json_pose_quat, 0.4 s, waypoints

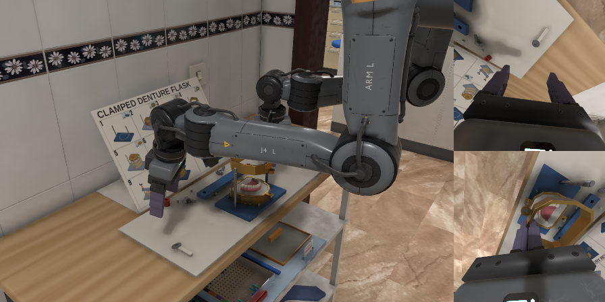R 335 -28 135, -1 -1 -100, 81 59 -1, 6. L 412 288 146, 23 -2 -97, -40 91 -11, 78. Base. Camera -168 791 633, 56 -70 -44, -78 -62 -1
{"right": {"position": [0.335, -0.028, 0.135], "rotation": [0.003, -0.451, -0.892, 0.006], "gripper": 0.006}, "left": {"position": [0.412, 0.288, 0.146], "rotation": [0.114, -0.209, 0.971, -0.033], "gripper": 0.078}, "base": [0.000, 0.000, 0.000]}

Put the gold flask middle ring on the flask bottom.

{"right": {"position": [0.336, -0.027, 0.095], "rotation": [0.001, -0.452, -0.892, 0.000], "gripper": 0.000}, "left": {"position": [0.414, 0.298, 0.141], "rotation": [0.116, -0.210, 0.970, -0.031]}}
